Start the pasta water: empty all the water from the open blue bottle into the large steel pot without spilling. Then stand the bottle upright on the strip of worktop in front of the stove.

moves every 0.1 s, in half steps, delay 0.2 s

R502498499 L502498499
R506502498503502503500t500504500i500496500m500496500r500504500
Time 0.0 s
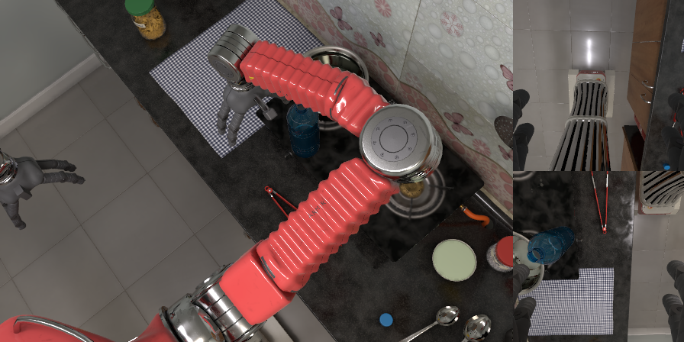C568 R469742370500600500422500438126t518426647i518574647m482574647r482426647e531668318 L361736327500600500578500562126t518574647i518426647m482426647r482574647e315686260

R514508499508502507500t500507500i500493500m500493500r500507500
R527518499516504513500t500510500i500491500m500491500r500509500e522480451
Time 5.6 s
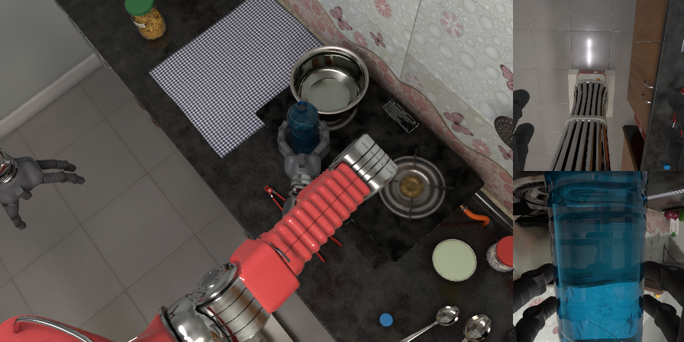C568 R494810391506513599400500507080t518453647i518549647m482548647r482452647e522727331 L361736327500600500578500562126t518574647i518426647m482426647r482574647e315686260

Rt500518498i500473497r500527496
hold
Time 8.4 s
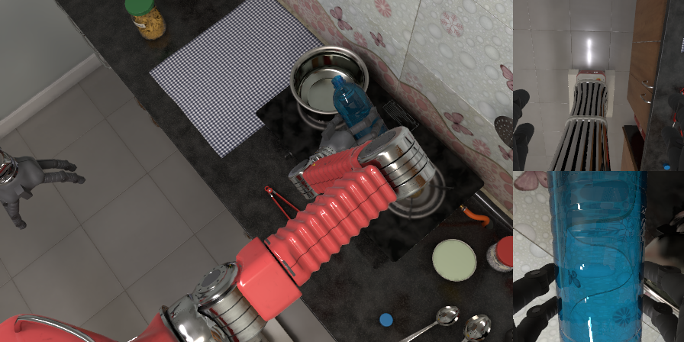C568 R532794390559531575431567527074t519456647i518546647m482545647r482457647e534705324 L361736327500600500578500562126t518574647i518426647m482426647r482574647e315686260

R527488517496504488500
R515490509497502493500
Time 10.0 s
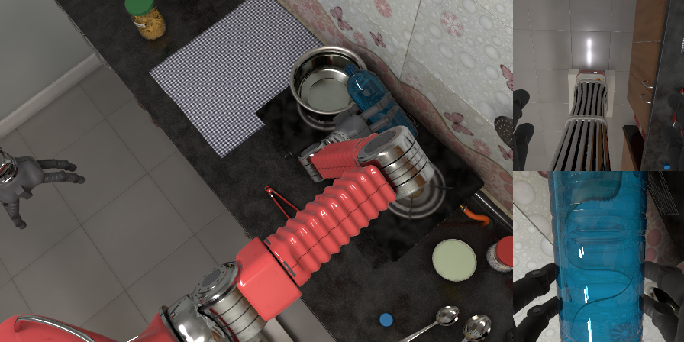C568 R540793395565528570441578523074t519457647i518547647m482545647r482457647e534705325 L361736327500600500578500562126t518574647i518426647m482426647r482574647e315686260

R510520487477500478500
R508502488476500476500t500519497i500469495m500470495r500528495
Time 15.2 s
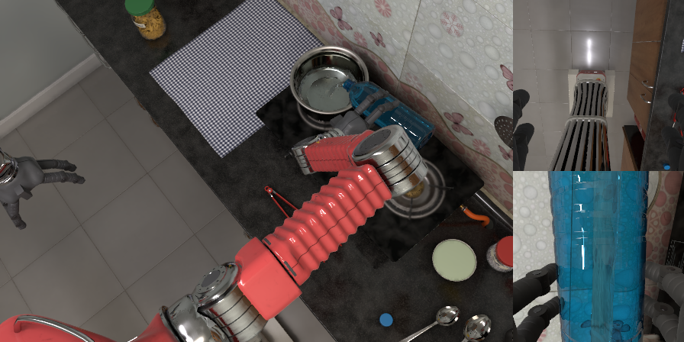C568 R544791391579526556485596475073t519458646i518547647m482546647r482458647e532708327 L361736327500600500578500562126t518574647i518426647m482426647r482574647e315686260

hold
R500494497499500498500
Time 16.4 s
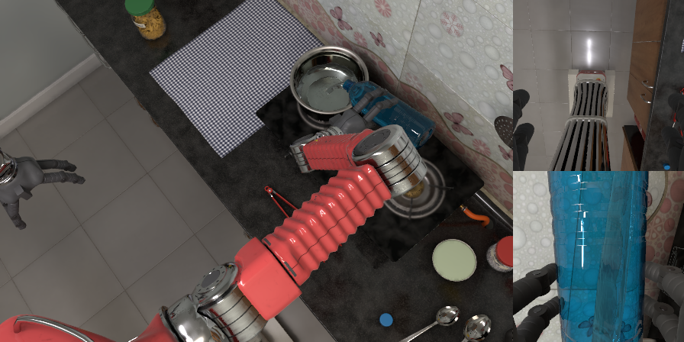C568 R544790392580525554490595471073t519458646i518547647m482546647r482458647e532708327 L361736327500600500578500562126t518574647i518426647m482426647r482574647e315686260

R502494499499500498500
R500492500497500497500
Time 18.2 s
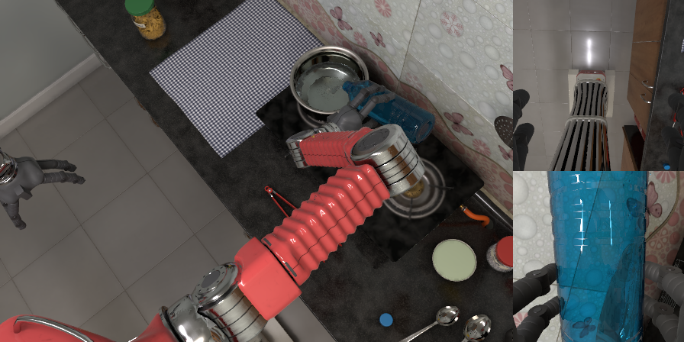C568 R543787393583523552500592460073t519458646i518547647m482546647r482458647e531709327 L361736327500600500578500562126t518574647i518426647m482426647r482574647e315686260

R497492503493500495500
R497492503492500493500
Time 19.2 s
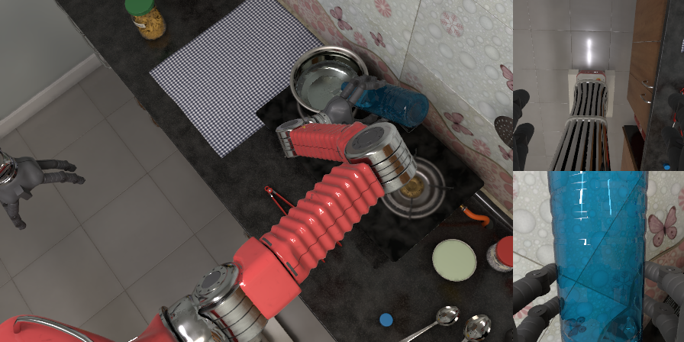C568 R539781396587516546517578440073t519457646i518546647m482545647r482458647e529711330 L361736327500600500578500562126t518574647i518426647m482426647r482574647e315686260

R484476518479500481500
R484482515483500483500
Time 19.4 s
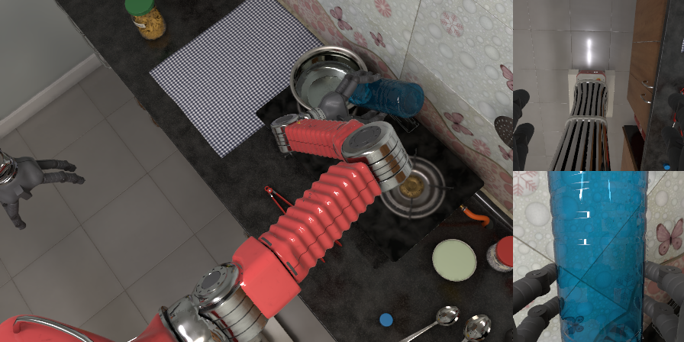C568 R537779398588513545524571434073t519457646i518546647m482545647r482458647e527713331 L361736327500600500578500562126t518574647i518426647m482426647r482574647e315686260

R488486510486500486500
R494490505
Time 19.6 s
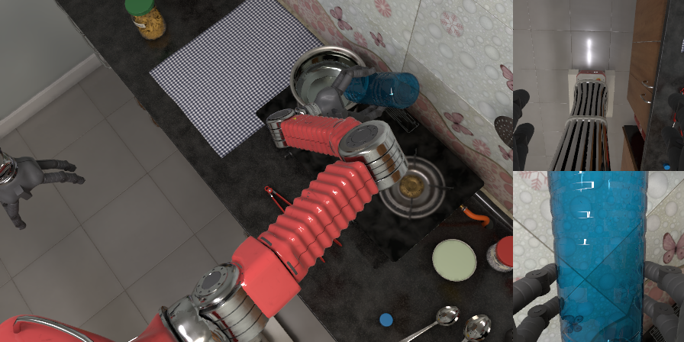C568 R535776401589510544528564429073t519457646i518546647m482545647r482458647e526714332 L361736327500600500578500562126t518574647i518426647m482426647r482574647e315686260

R498494501
hold
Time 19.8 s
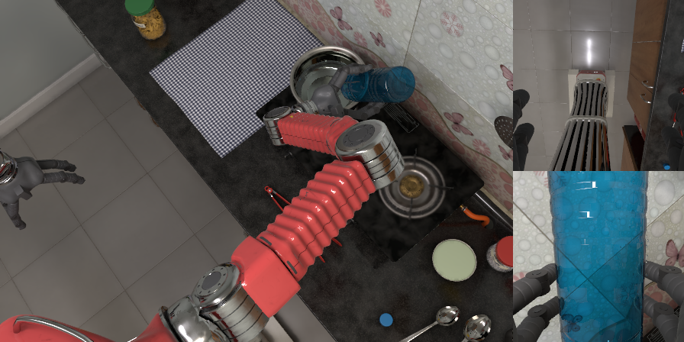C568 R534775402590508544531559426073t519457646i518546647m482545647r482458647e525715333 L361736327500600500578500562126t518574647i518426647m482426647r482574647e315686260

hold
hold
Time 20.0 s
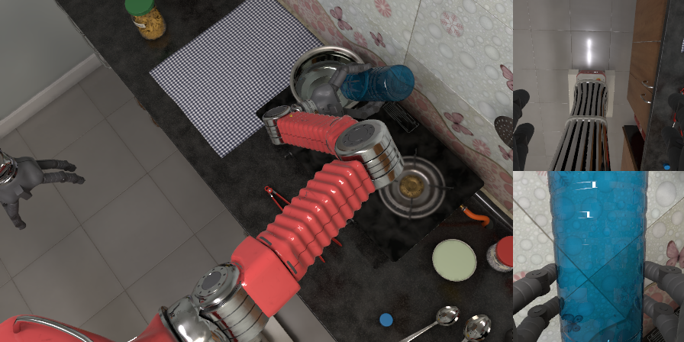C568 R534775402590508544531559426073t519457646i518546647m482545647r482458647e525715333 L361736327500600500578500562126t518574647i518426647m482426647r482574647e315686260

hold
R502500499
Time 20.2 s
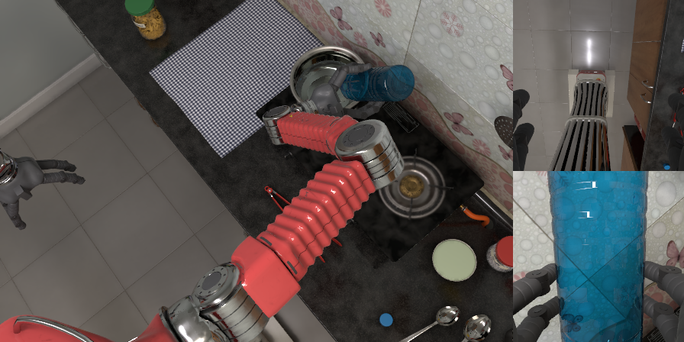C568 R534775402590508544531559426073t519457646i518546647m482545647r482458647e524715333 L361736327500600500578500562126t518574647i518426647m482426647r482574647e315686260

hold
R502498499
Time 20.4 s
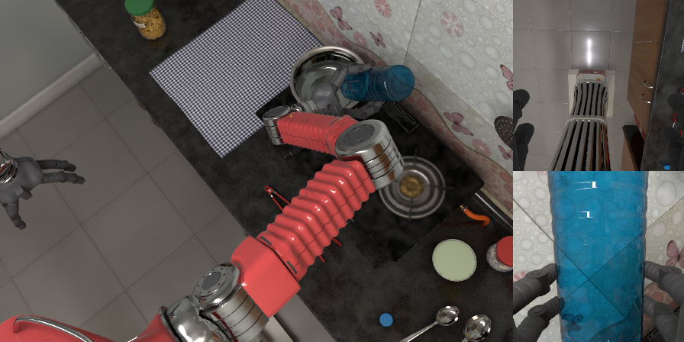C568 R534775402590508544531559426073t519457646i518546647m482545647r482458647e524715333 L361736327500600500578500562126t518574647i518426647m482426647r482574647e315686260

hold
R502496499499500498500
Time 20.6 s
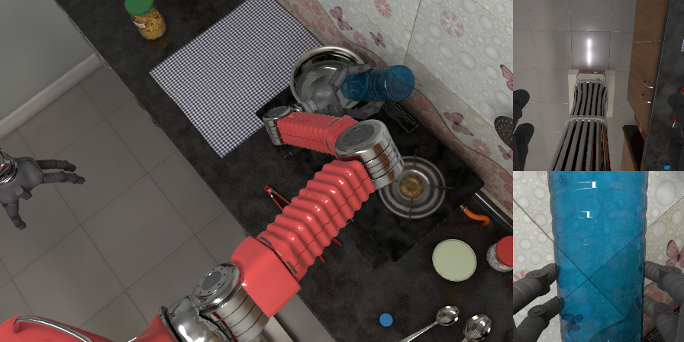C568 R534775402590508544531559426073t519457646i518546647m482545647r482458647e524715333 L361736327500600500578500562126t518574647i518426647m482426647r482574647e315686260

R502496499500500500500
R500498500505500506500
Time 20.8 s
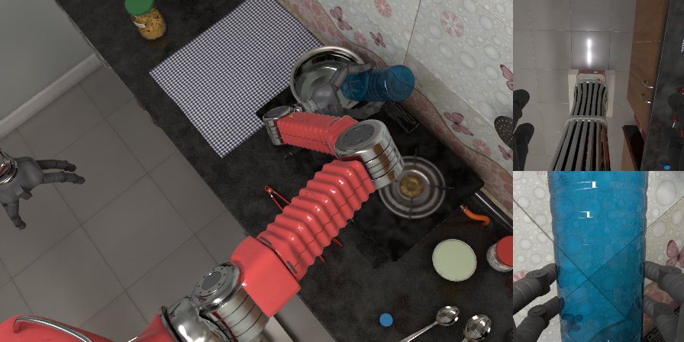C568 R534775402590508544531559426073t519457646i518546647m482545647r482458647e524715333 L361736327500600500578500562126t518574647i518426647m482426647r482574647e315686260

R500498500510502512500
R499498498515504519500
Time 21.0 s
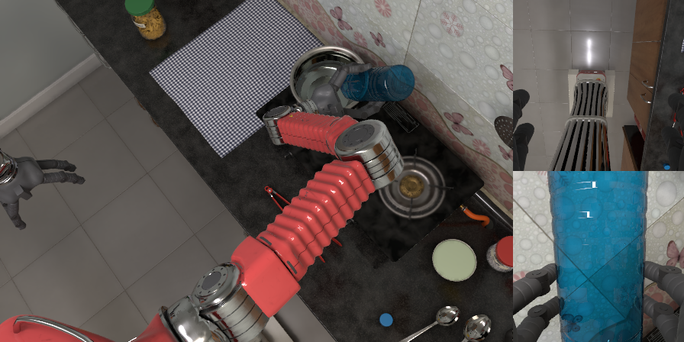C568 R534775402590508544531560426073t519457646i518546647m482545647r482458647e524715333 L361736327500600500578500562126t518574647i518426647m482426647r482574647e315686260

R497498500521506526500
R493498498522506531500
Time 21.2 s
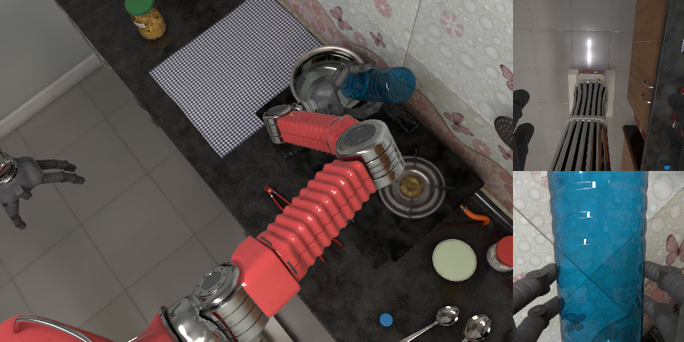C568 R534775402589511543527564428073t519457646i518546647m482545647r482458647e525715333 L361736327500600500578500562126t518574647i518426647m482426647r482574647e315686260

R489498496521504529500
R485498494521504529500
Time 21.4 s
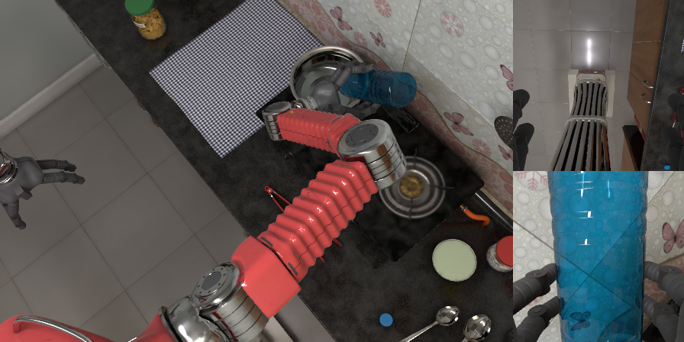C568 R533776402589517543518573434073t519457646i518546647m482545647r482458647e525714332 L361736327500600500578500562126t518574647i518426647m482426647r482574647e315686260

R478500492522504531500
R475502492521504532500
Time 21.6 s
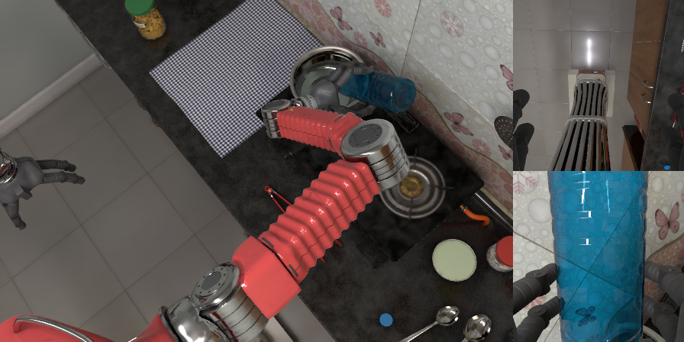C568 R532776402587523543509579440073t519457646i518546647m482545647r482458647e527712331 L361736327500600500578500562126t518574647i518426647m482426647r482574647e315686260

R471504490521502532500
R467504488521502529500
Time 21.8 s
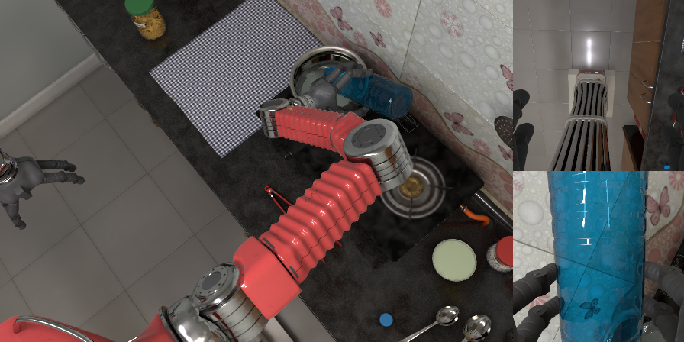C568 R528777401584532544495585448073t519457646i518546647m482545647r482458647e528710330 L361736327500600500578500562126t518574647i518426647m482426647r482574647e315686260

R466504486521502529500
R460506486521502532500
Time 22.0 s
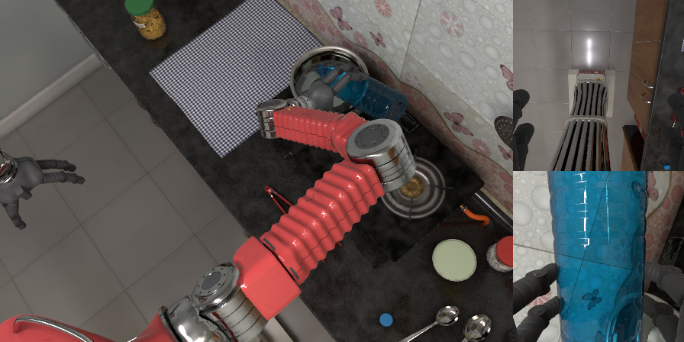C568 R526778400581536546487588453073t519457646i518546647m482545647r482458647e529709330 L361736327500600500578500562126t518574647i518426647m482426647r482574647e315686260

R457510486521500532500
R453512484521500532500
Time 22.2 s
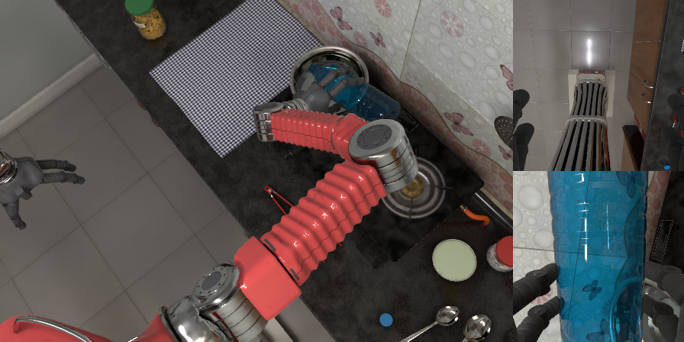C568 R522778399577541548477589460073t519457646i518546647m482545647r482458647e529708329 L361736327500600500578500562126t518574647i518426647m482426647r482574647e315686260

R451514483520500531500
R446516482520498531500
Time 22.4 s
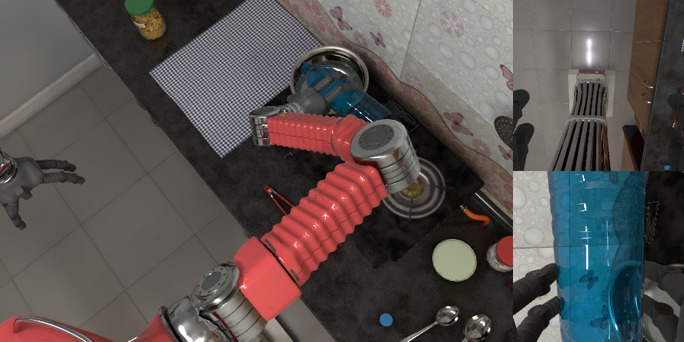C568 R517780398572546552467588468073t519457646i518546647m482545647r482458647e530707329 L361736327500600500578500562126t518574647i518426647m482426647r482574647e315686260

R444518481520498531500
R442520480520498531500
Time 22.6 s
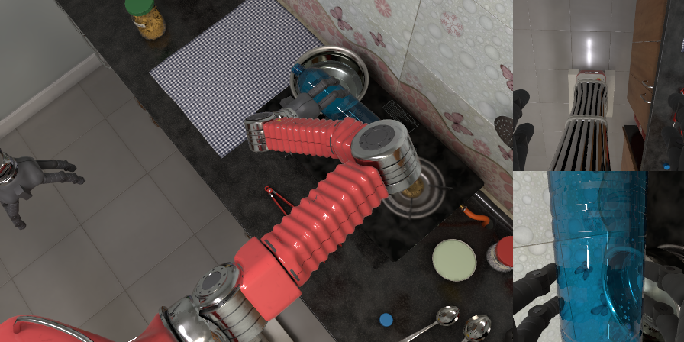C568 R511782396566550556456586474073t519457646i518546647m482545647r482458647e530706328 L361736327500600500578500562126t518574647i518426647m482426647r482574647e315686260

R440524479521498532500
R437526479521496532500
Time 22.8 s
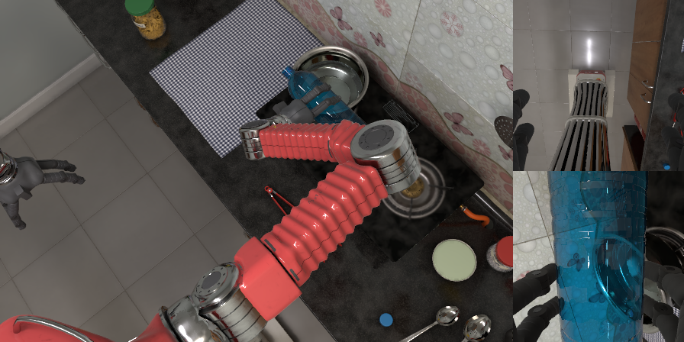C568 R504784394560553560447582480073t519457646i518546647m482545647r482458647e530707328 L361736327500600500578500562126t518574647i518426647m482426647r482574647e315686260

R435528480521496532500
R434532479521496529500
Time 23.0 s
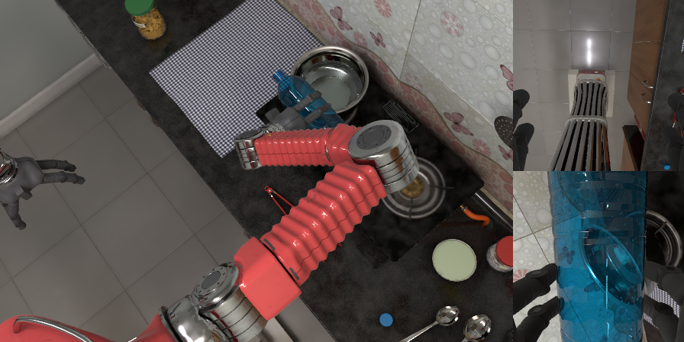C568 R497787392553555565437577486073t519457646i518546647m482545647r482458647e530708329 L361736327500600500578500562126t518574647i518426647m482426647r482574647e315686260

R433534477522496531500
R434536479521494529500e477534516
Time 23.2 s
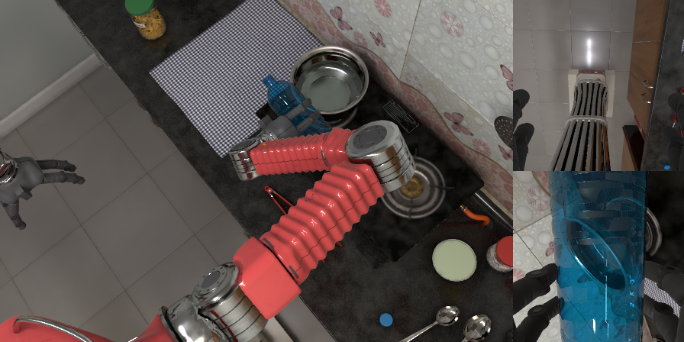C568 R490791390545555570429570491073t519457646i518546647m482545647r482458647e528710330 L361736327500600500578500562126t518574647i518426647m482426647r482574647e315686260

R435536480521494529500
R434538482521494529500
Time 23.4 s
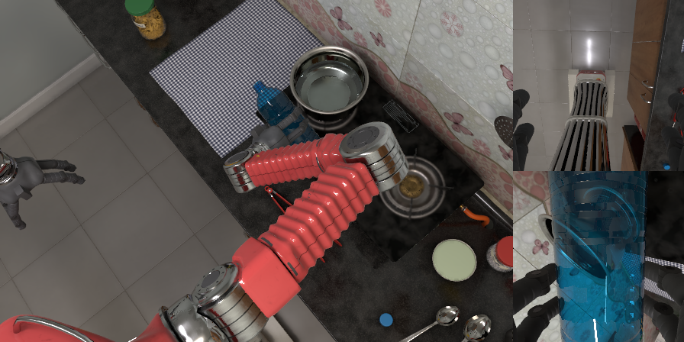C568 R482795388538554575421562495073t519457646i518546647m482545647r482458647e526714331 L361736327500600500578500562126t518574647i518426647m482426647r482574647e315686260

R436544478522492531500
R437546479524492530500
